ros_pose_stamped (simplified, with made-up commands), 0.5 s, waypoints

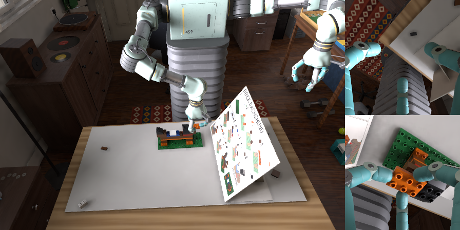R 449 -24 111, 0 0 -100, 4 -100 0, 34, tips 0 -24 132, 22 12 132, -22 12 132. L 440 424 344, 0 0 -100, 97 -26 0, 69, tips 0 43 146, 37 -21 146, -37 -21 146. Base. Camera 1207 -86 906, -73 -4 -68, -1 100 -5
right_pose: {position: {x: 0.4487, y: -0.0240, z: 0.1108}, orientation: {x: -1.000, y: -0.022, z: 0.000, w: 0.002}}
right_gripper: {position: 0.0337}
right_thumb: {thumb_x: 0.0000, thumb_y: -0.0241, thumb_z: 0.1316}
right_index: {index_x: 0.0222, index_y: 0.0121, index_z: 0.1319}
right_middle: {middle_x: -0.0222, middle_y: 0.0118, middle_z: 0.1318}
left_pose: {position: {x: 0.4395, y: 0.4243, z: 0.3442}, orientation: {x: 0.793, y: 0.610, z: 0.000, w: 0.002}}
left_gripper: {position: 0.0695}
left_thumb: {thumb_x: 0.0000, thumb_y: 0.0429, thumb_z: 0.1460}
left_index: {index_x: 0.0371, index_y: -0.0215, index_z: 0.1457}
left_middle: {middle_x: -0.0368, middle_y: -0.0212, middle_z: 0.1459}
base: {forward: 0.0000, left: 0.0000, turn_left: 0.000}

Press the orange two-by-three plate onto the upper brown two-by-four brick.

right_pose: {position: {x: 0.4478, y: -0.0274, z: 0.0984}, orientation: {x: -1.000, y: -0.026, z: 0.001, w: 0.011}}
right_gripper: {position: 0.0187}
right_thumb: {thumb_x: 0.0000, thumb_y: -0.0227, thumb_z: 0.1309}
right_index: {index_x: 0.0143, index_y: 0.0109, index_z: 0.1288}
right_middle: {middle_x: -0.0152, middle_y: 0.0105, middle_z: 0.1287}
left_pose: {position: {x: 0.4396, y: 0.4241, z: 0.3443}, orientation: {x: 0.792, y: 0.610, z: 0.000, w: 0.002}}
left_thumb: {thumb_x: 0.0000, thumb_y: 0.0431, thumb_z: 0.1453}
left_index: {index_x: 0.0371, index_y: -0.0216, index_z: 0.1456}
left_middle: {middle_x: -0.0369, middle_y: -0.0213, middle_z: 0.1458}
base: {forward: 0.0000, left: 0.0001, turn_left: 0.001}
